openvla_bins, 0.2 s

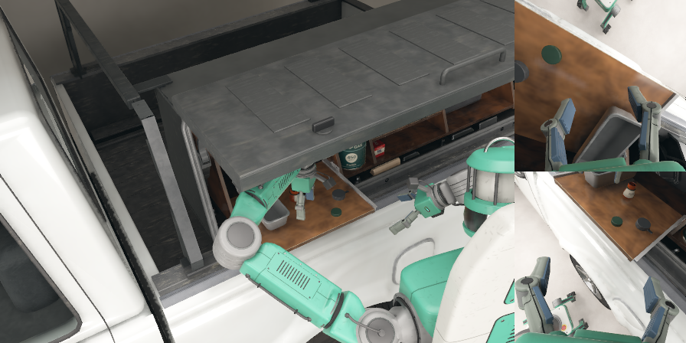R 384 119 1507, -65 39 65, 35 -61 72, 116. L 139 101 1559, 10 78 61, -36 60 -71, 75. Base. Camera 1128, -9 -78 -62

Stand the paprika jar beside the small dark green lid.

128 128 128 128 128 128 255 120 106 157 125 106 111 100 128 128 128
